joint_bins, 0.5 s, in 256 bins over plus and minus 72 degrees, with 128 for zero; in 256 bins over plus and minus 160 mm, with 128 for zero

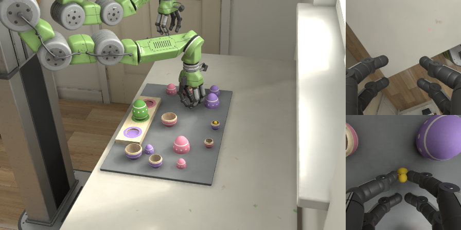R joints -36 25 44 18 33 -105 97, 521 127 35, 0 0 -100, 88 -47 0, 9, tips 19 -13 147, 18 12 147, -18 9 146, -18 -10 145. L joints 51 -20 87 46 59 -147 70, 342 514 156, 0 0 -100, -49 -87 0, 43, tips 18 30 147, 18 -29 146, -18 -29 146, -18 29 146. Torso joints 692. Base. Camera 800 -1234 946, -21 79 -57, 97 23 -3

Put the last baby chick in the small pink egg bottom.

136 121 140 133 136 113 96 0 128 128 128 128 128 128 128 127 127 128 128 128 128 128 128 128 128 128 128 89 128 128 128 128 128 128 128 128 128 128 128 128 128 128 128 128
